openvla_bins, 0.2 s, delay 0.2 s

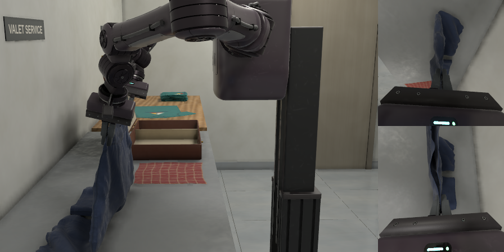R -214 -35 1422, -20 96 -18, -97 -22 -6, 3. L -212 36 1102, -21 80 56, -97 -22 -5, 3. Base. Camera 571, 0 -98 -21

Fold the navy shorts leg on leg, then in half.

140 142 131 128 127 132 0 140 142 131 128 127 134 1 128 128 128
